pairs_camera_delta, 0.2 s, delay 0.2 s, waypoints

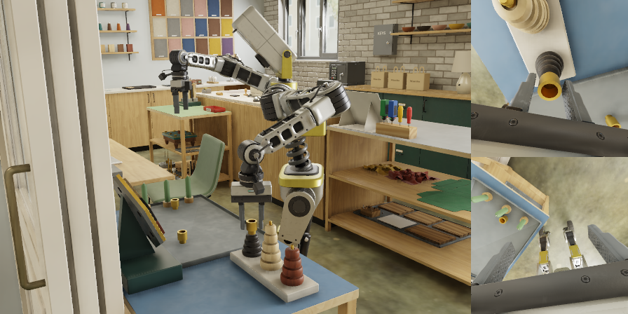R -224 -199 1897, 3 97 23, 19 -23 95, 110. L 46 190 1292, 2 97 23, -100 2 3, 40. Base. Camera 1417, -3 -97 -23

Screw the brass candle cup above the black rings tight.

R: position x=+0 y=+0 z=+0 | L: position x=+0 y=+0 z=+0 rotation rx=-0.7 ry=-27.2 rz=-6.4 | base forward=+0 left=+0 turn_left=+0.0
